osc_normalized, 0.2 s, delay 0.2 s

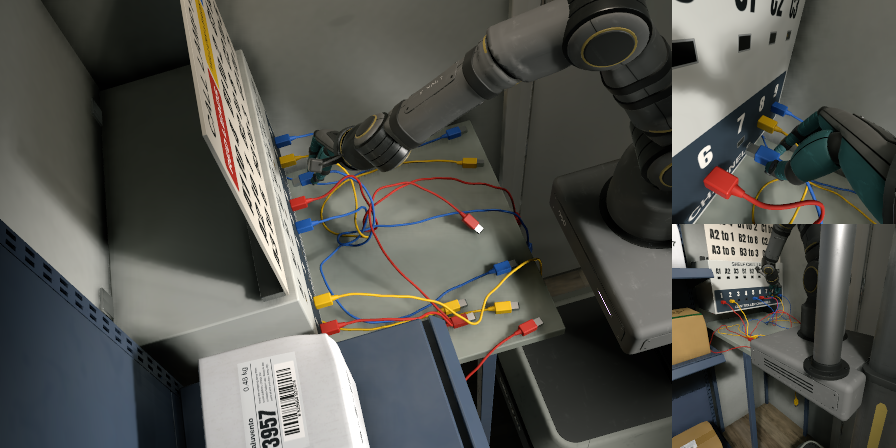R 539 -203 992, 50 1 -86, 1 -100 0, 4, tips 13 27 105, 13 50 106, 6 38 53. Base. Camera 509 484 1883, 2 -55 -84, -96 23 -17

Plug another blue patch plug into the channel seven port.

[0.022, -0.005, -0.005, 0.008, -0.002, -0.006, 1.00, 0.000, 0.000, 0.000, 0.000, 0.000, 0.000, 0.000, 0.000, 0.000, 0.000, 0.000, 0.000]
